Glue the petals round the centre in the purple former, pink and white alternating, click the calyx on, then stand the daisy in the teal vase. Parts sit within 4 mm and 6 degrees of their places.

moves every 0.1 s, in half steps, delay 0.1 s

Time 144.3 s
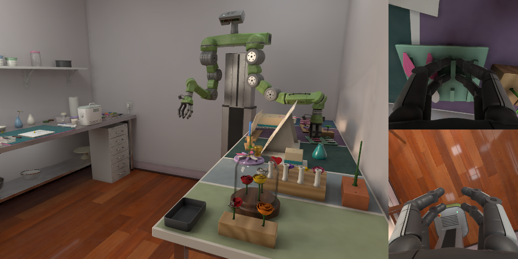C513 R482580722479593469430508571031t518476646i518523647m482523647r482477647e536546802 L700602662500600500521500598011t518514645i518487646m482487645r482513646e641537712

hold
Lt500499500
Lt500501501i500498501m500498501r500503501
Lt500502502i500497501
Lm500498501r500503501
Lt500502501
L499494503
L499488503m500499500r500501500
L498482501
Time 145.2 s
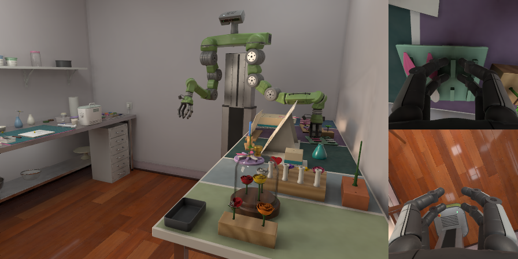C513 R482580722479593469430508571031t518476646i518523647m482523647r482477647e536546802 L700601662500600500521500598017t518516646i518484647m482484646r482516646e641537712

L500480500500496500500t500503500i500497500m500497500r500503500e502500496
L501480497501486502500t500504500i500496500m500496500r500504500e508496493
L505482492501472502500t500503500e512488488
L508488486500452504500e517482485
L510496482499436505500e522482482
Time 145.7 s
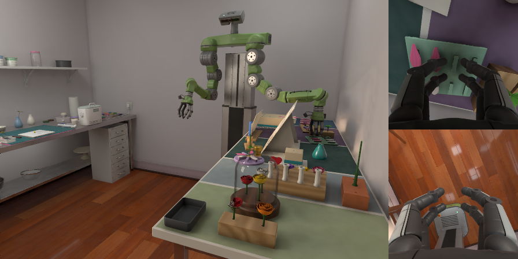C513 R482580722479593469430508571031t518476646i518523647m482523647r482477647e536546802 L700597660499600500505500600024t518520647i518480647m482480646r482520646e642535711

L516496476499420505500e525480480
L519494474497410507500
L522494475495408508500
L523496479494408506500
L524496481493406504500
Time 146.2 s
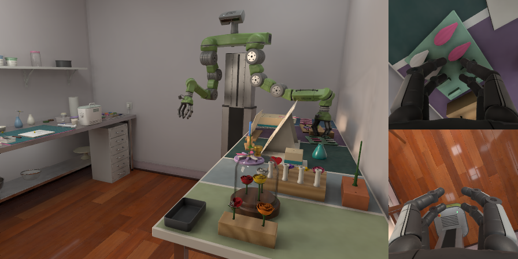C513 R482580722479593469430508571031t518476646i518523647m482523647r482477647e536546802 L705596653494600495433500575025t518520647i518480647m482480646r482520646e649529706

L526496482493406504500
L527494483492406502500
L526494484493406500500
L526496489492406498500
L524496490492408498500
